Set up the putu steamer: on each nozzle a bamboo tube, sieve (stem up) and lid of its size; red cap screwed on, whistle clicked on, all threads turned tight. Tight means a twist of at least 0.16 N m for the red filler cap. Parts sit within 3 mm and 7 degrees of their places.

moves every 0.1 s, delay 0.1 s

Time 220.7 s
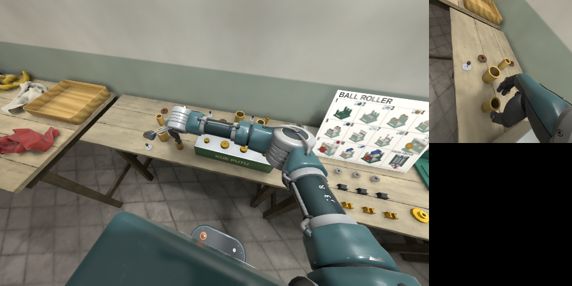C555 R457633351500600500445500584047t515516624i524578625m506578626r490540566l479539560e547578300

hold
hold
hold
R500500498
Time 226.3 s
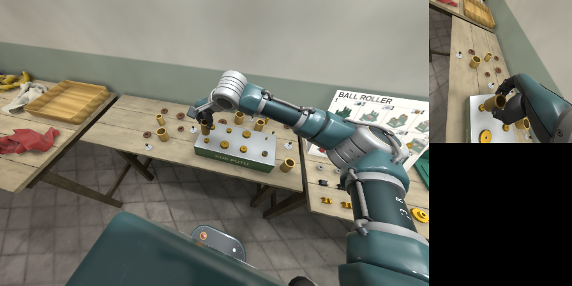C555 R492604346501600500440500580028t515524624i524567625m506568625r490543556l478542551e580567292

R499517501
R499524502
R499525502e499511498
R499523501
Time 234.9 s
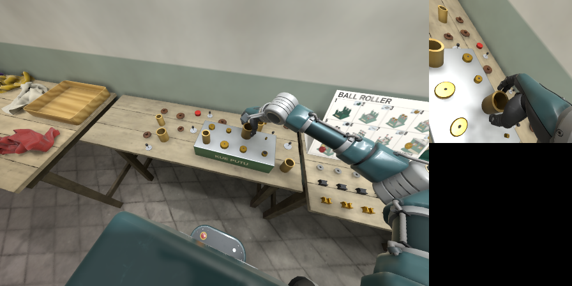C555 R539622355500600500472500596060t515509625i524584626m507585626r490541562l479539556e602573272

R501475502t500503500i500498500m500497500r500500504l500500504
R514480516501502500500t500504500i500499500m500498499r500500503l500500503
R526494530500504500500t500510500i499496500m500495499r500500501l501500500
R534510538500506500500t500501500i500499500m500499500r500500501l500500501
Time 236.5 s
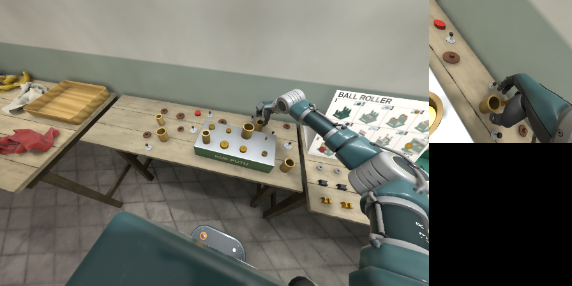C555 R562634380500600501486499599055t515512625i524582625m507582625r490540566l479539560e594577279

R499517500t500505500i500495500m500495500
R498518500t500505500i500495500
R498513499t500505500i500495500m500495500
R498506499t500504500i500495500m500495500
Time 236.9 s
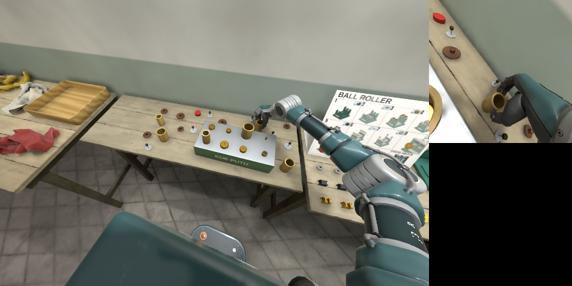C555 R562641380500600500486500599044t515517625i524576625m507576625r490540566l479539560e592580279

Rt500504500i500495500m500495500
Rt500504500i500495500m500495500
Rt499500500i500499500m500495500
Rt500504499i500498500m500499500
R499498499t501511498i499495499m500497499r500500498l500500498
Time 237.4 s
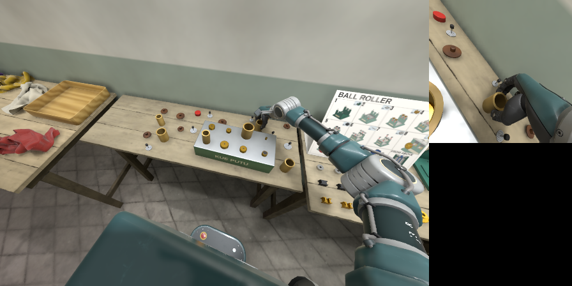C555 R562642380500600501486499599039t515518625i524572626m507571626r490540566l479539560e592581279

R497488498t501514497m500497498r500500497l501500497
R492476498499499500500i499494499m499495498
R480466496500497500500t501513497i499492498m499494498r500500497l501501497
R468464493500495500500t501512498r500500497e501482507
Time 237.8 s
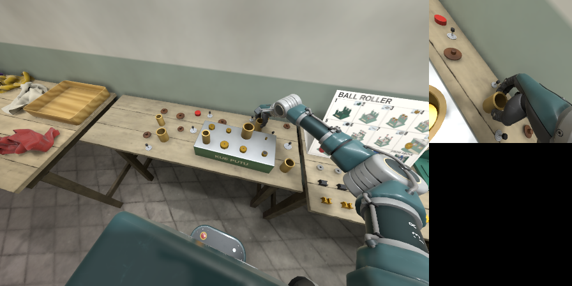C555 R560636379500600500485500599036t515521624i524572626m506572625r490540563l479539557e593578279

R460466491500494500500l500500498e497484510
R456469491499494500500t501513498r500500497l500500498e493487511
R453472490499494500500t501515497m500494498l500500498
R453474490500494500500i499492499r500501497l500501498
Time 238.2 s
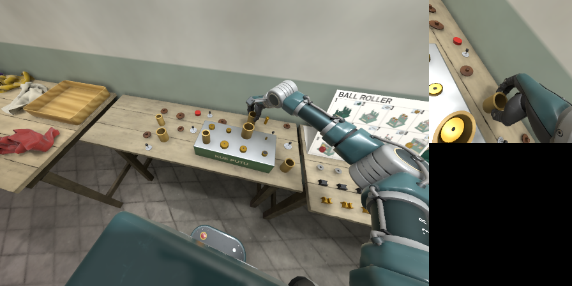C555 R543622376500600500477500597036t515520624i524572625m506571625r490540560l479540554e592571283

R452476489500494500500t501516497l500501498
R452477489500494500500r500501498
R451478489500494500500r499501498l500501499
R450480490499494500500e479489516
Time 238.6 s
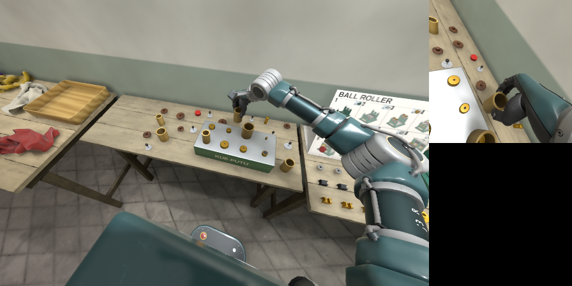C555 R524612372500600500468500595036t515521624i524572626m506571625r490541557l479541552e586568288

R450481490499494500500e476489517
R451484490500495500500e477490515
R459489490500496500500
R469493492500497500500
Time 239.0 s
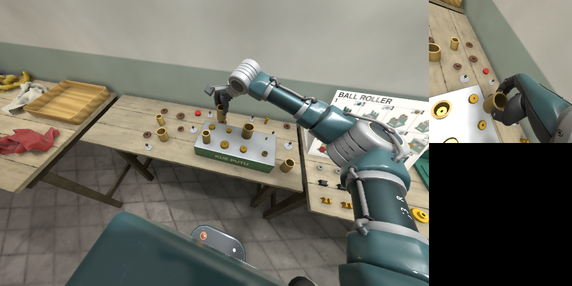C555 R504605369500600500461500592036t515521624i524572626m506571625r490542556l478541551e577564295

R483496496
hold
hold
R499500499
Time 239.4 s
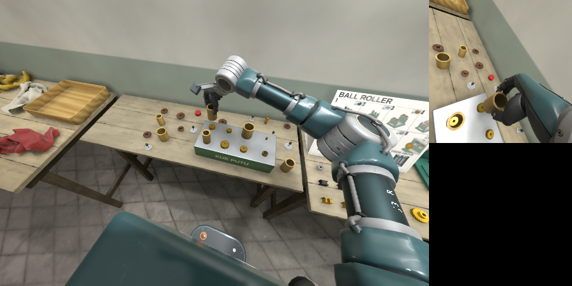C555 R499604367500600499459501591036t515521624i524572626m506571625r490542556l478541551e574563296

R499500499
hold
hold
R499508499
R498517499
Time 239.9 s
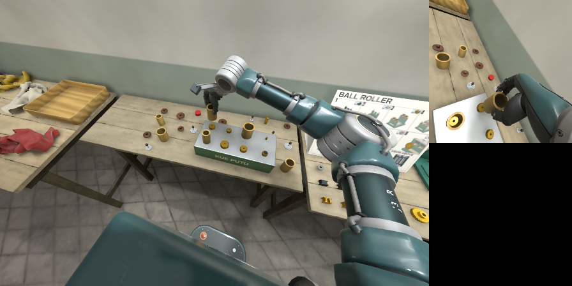C555 R499604367500600499459501591036t515521624i524572626m506571625r490542556l478541551e574564296

R498524500501500501500
R498526500
R499523499500500501500
R498519499
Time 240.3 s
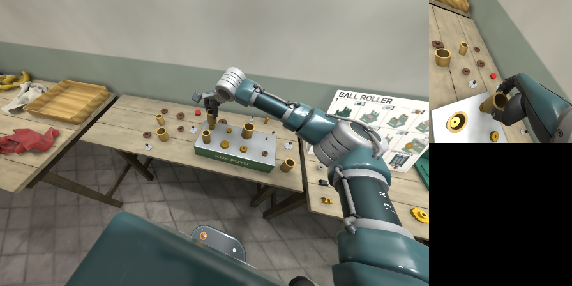C555 R498614367499600500459500591036t515521624i524572626m506571625r490542556l478541551e574570295

R498514499
R498512499t501511498i499493498m500495499r500501500
R499510500t500504500i500498500m500498500
R499510499t500499500i500501500m500501500r500499500
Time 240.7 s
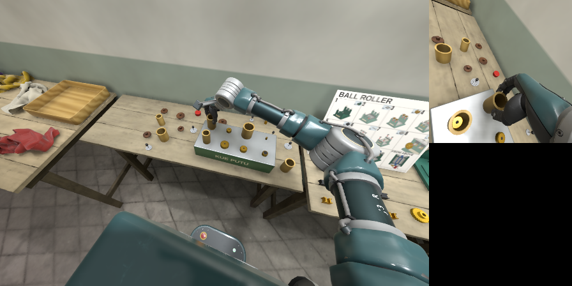C555 R498620367499600500459500591036t515521624i524572625m506571625r490542556l478541551e574573294

Rt500499500i500502500m500501500r500499500
Rt500499500i500502500m500502500
R499500500t500498500i500503500m500503500
Rt500495500i500506500m500506500r500500501l500499501
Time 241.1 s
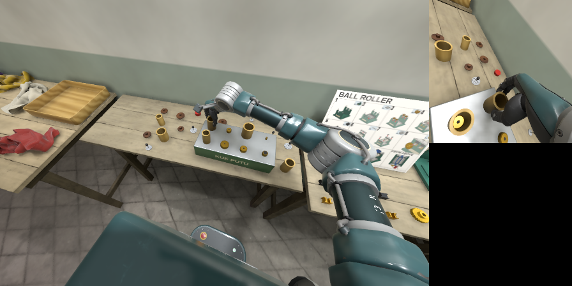C555 R498622367499600500459500591040t515519625i524574626m506573625r490541556l478541551e573574294

Rt500494500i500507500m500507500r500499502l500499504
Ri500505500r500499506l500499503
Ri500502500r500499504l501499506
R499497499r500500503
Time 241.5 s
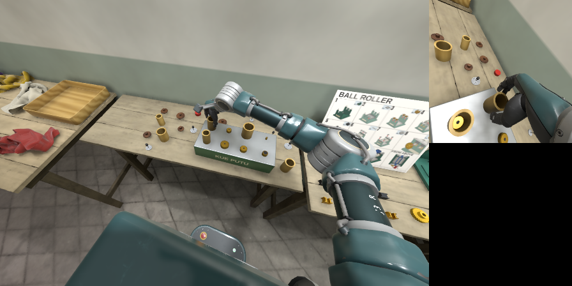C555 R498622368499600500459500591053t514513625i524581626m506580625r490540560l478540555e573574294

R500485499r500500502l501499504
R503472497500501500500m501501500r500500502e505483502
R517466489500503500500r500500502
R533470480500505500500r500500502
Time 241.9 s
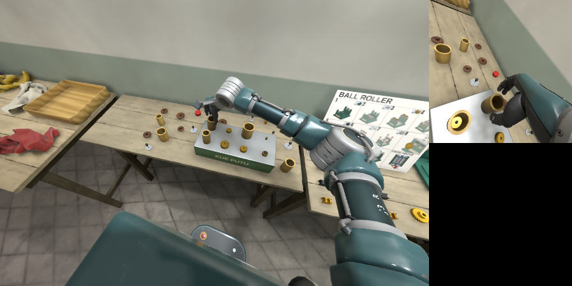C555 R499614367498600500460500592054t515512625i524581626m506581625r490540564l479539559e577569294

R546480475500506500500r500500502
R550488472500506499500
R551497471500506499500e542498467
R551501471500507500500e541498463
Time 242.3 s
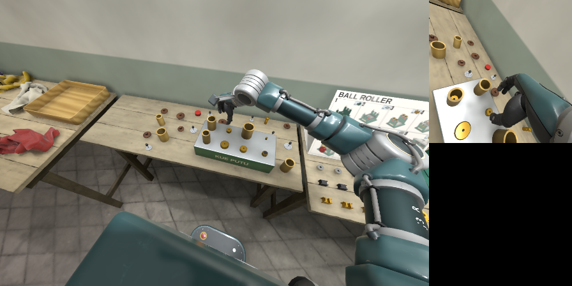C555 R515607358499600500467499594054t515512625i524581626m507581625r490540565l479539559e590567286

R551505472499507500500e538500460
R550508472499507499500e534503458
R549511473499507499500e531503456
R549514472500507500500e529503452
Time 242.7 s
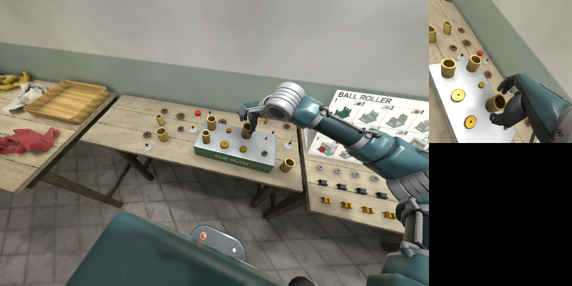C555 R539609345499600501478499598054t515512625i524581626m507581625r490540566l479539559e609568265

R549517473500507500500e525501452
R548520473499507499500
R546523475499507499500
R545526475500507499500
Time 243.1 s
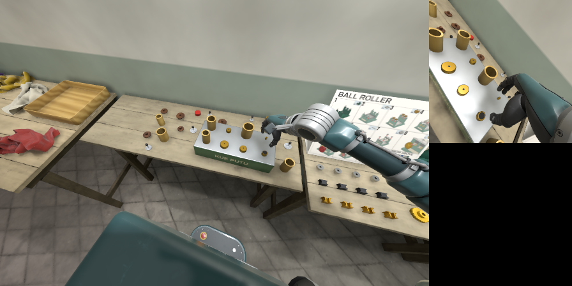C555 R557615335499600500487499599054t515512625i524581626m507581625r490540566l479539559e616568250

R544530476500507500500
R541532477500506500500
R533530482500505500500
R523524487500503499500
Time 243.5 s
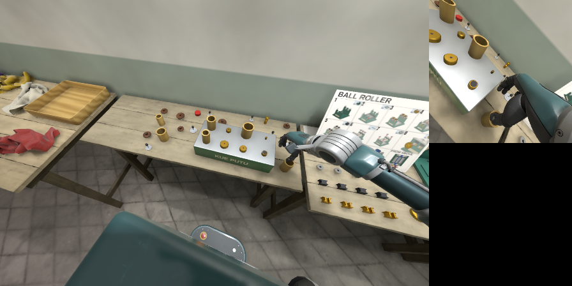C555 R575627325499600500496500600054t515512625i524581626m507581625r490540566l479539559e620570231

R511514493
R503504497
hold
hold
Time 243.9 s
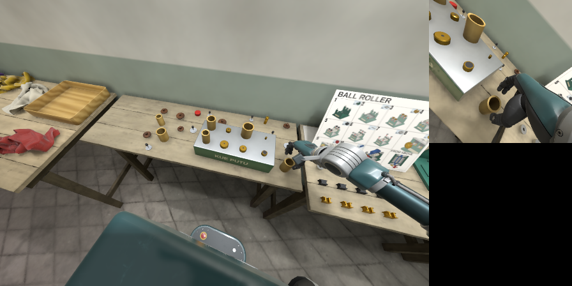C555 R582634322500600500499500600054t515512625i524581626m507581625r490540566l479539559e621570226

hold
R498504498500501500500
R498508497t500503500i500497500m500497500
R498514497t500505500i500495500m500495500
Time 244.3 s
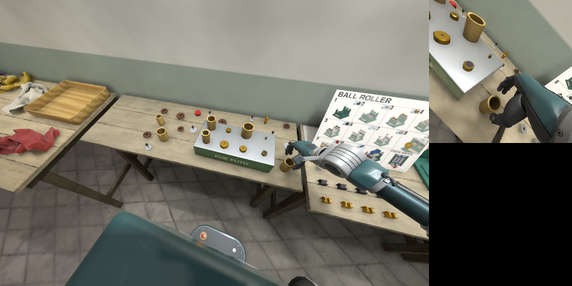C555 R582635321500600500500500600054t515512625i524581626m507581625r490540566l479539559e621570226

R499516499
R499513499t500505500i500494500m500495500
R499506500t500504500i500494500m500495500
Rt500504500i500494500m500495500e500497502
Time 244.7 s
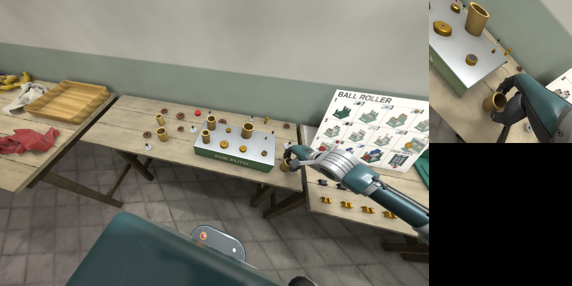C555 R582641321500600500500500600042t515518625i524574626m507575625r490540566l479539559e620573226

Rt500504500i500493500m500495500
Rt501500500i500499500m500495500
Rt501505499i499497499m500499500
R499498499t501513497i499494498m499497498r500501498l500501498
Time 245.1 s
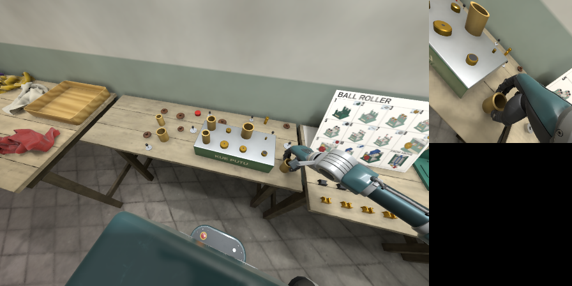C555 R582641321500600500500500600039t515518625i524571626m507571626r490540566l479539559e620572226

R498487500500499500500t501518496i499492498m499495498r500500497l501500497
R496473500500497500500t500513498i499493499m500496499l501500497
R489459502500495500500i499492499m500495499r500500497l501500497
R482453504500494500500t501512498i499491498r500500497
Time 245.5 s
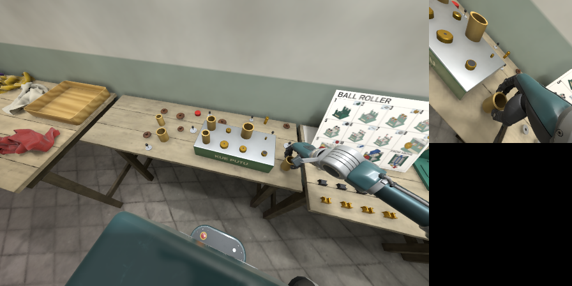C555 R580632321500600500496500600037t514520624i524571626m506571625r490540562l479539556e621569226

R472453507500493500500l500500498
R464458509500492499500r500500497l500500498
R457465511500491500500
R453471512499491500500r500501497l500501498e494494537
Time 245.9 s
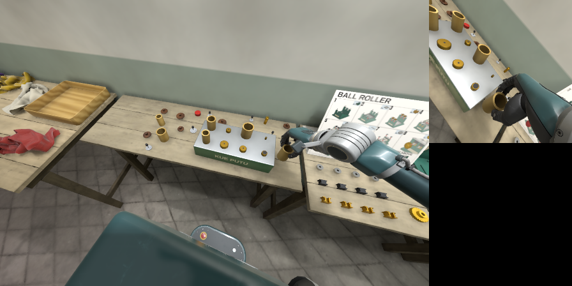C555 R569616325500600501487500599036t514520624i524571626m506571625r490540559l479539554e621566232

R450476512499491500500e490495542
R448480512500491500500e487496543
R447485513500492500500r499501499l500501499
R448488513500493500500
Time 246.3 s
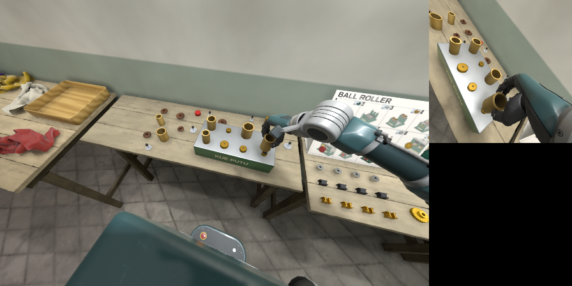C555 R546606331500600500473500596036t514520624i524571626m506571625r490541557l479541552e615564254

R456492511500494500500
R466495508501496500500r500502499l500501499
R481498503
R493499500500499500500
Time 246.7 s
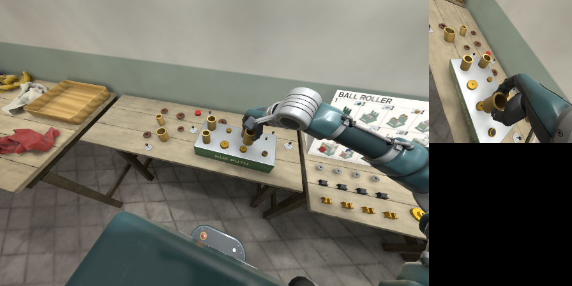C555 R533604334500600500467500594036t514520624i524571626m506571625r490542556l478542551e610564264

hold
hold
hold
R498500500
hold
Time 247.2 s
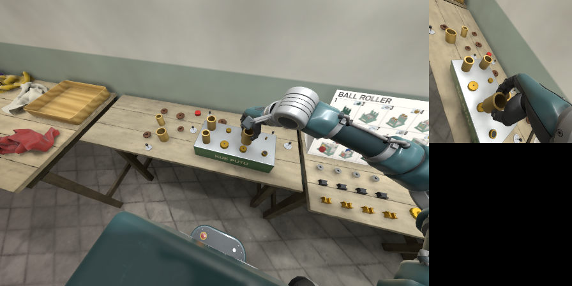C555 R533604334500600500467500594036t514520624i524571626m506571625r490543556l478542551e609565266

hold
R498508500
R498517501
R498524501
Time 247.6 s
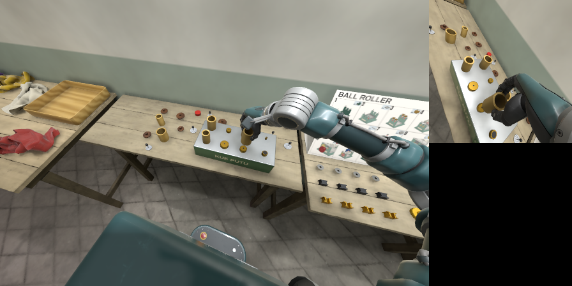C555 R532606335500600500467500594036t514520624i524571626m506571625r490543556l478542551e608567266

R497525501
R497522501e500508498
R498518500
R499514500
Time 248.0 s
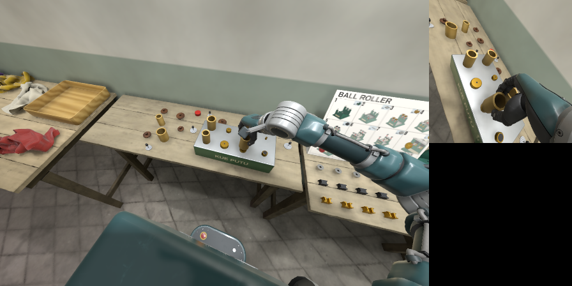C555 R532615335500600499466501594036t514520624i524571626m506571625r490543556l478542551e608570265

R499512499t500509499i499494499m500496499
R499510499t500503500i500498500m500499500
R499509500t500499500i500501500m500501500
R498506500i500502500m500502500
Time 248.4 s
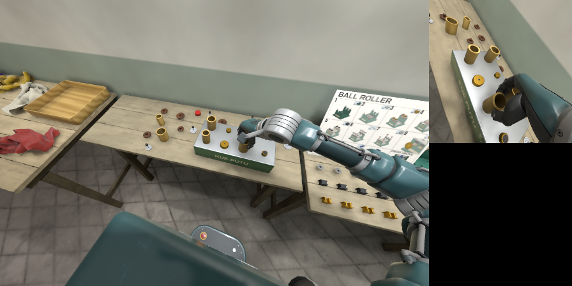C555 R532620335500600500466501594037t514519625i524571626m506571625r490543556l478542551e607572265

Rt500499500i500502500m500502500
Rt500498500i500503500m500503500
Rt501495500i500507500m500506500r500499501l500499501
Rt501493500i500508500m500507500r500499502
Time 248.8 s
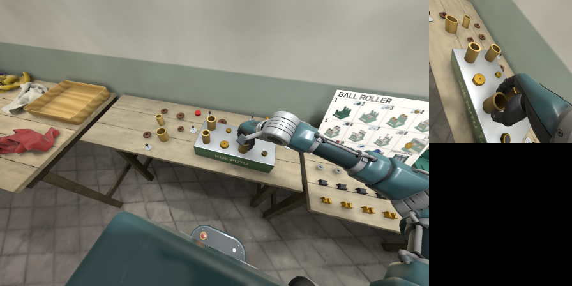C555 R532622335500600500466500594042t514517625i524573626m506573625r490543556l478542551e607573265

Rt501495500r500498506l501498505
Rt500499500m500503500r500499504l501499503
R499498499t500501500r500499507l501499506
R499487499
